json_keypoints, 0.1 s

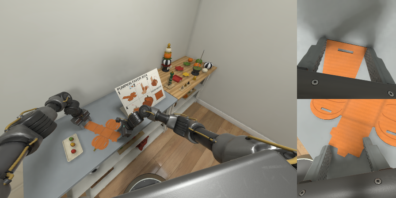R 471 117 33, 0 67 -74, 100 0 0, 54. L 630 368 12, 0 0 -100, 82 -57 0, 65. Base. Camera 128 -19 717, 67 -16 -72, -23 -97 0
{"right": {"points": [470.9, 37.0, 122.3, 434.2, 117.2, 33.0, 508.2, 117.1, 33.1]}, "left": {"points": [630.4, 367.4, 132.2, 665.2, 343.5, 12.1, 595.5, 392.1, 12.3]}, "base": [0.0, 0.0, 0.000]}

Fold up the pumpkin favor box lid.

{"right": {"points": [470.9, 37.2, 119.2, 434.2, 117.4, 29.8, 508.2, 117.3, 29.9]}, "left": {"points": [626.5, 348.4, 130.8, 657.2, 320.1, 10.9, 596.0, 376.0, 10.8]}}
